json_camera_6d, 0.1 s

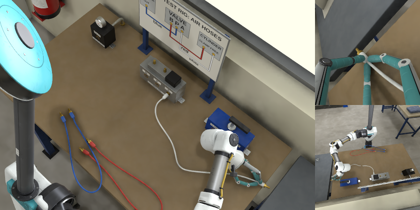R 398 306 1592, 66 61 44, -60 8 80, 7, tips 0 -13 200, 8 3 199, -8 4 199. Base. Camera 1556, 3 -46 -89
{"arm": {"position": [0.398, 0.306, 1.592], "rotation": [-0.450, 0.790, -0.417, -0.601, 0.078, 0.796], "gripper": 0.007, "thumb": [0.000, -0.013, 0.200], "index": [0.008, 0.003, 0.199], "middle": [-0.008, 0.004, 0.199]}, "base": [0.000, 0.000, 0.000]}

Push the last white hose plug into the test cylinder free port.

{"arm": {"position": [0.399, 0.299, 1.577], "rotation": [-0.450, 0.789, -0.419, -0.606, 0.075, 0.792], "gripper": 0.000, "thumb": [0.000, -0.002, 0.197], "index": [-0.001, 0.000, 0.196], "middle": [0.000, 0.000, 0.196]}, "base": [0.000, 0.000, 0.000]}
